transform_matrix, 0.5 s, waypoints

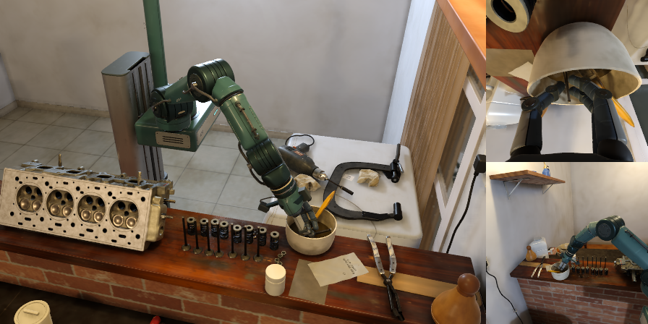R 543 -367 55, 53 0 -85, -2 100 -1, 4, tips 0 -10 123, 10 9 123, -10 9 123. Camera 570 -1162 772, -20 81 -55, 97 24 0
matrix: -0.848 -0.022 0.530 0.543 -0.023 1.000 0.004 -0.367 -0.530 -0.009 -0.848 0.055; gripper: 0.004; thumb: 0.000 -0.010 0.123; index: 0.010 0.009 0.123; middle: -0.010 0.009 0.123

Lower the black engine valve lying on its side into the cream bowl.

matrix: -0.848 -0.022 0.530 0.525 -0.023 1.000 0.004 -0.367 -0.530 -0.009 -0.848 0.131; gripper: 0.046; thumb: 0.000 -0.030 0.122; index: 0.010 0.029 0.123; middle: -0.010 0.030 0.123
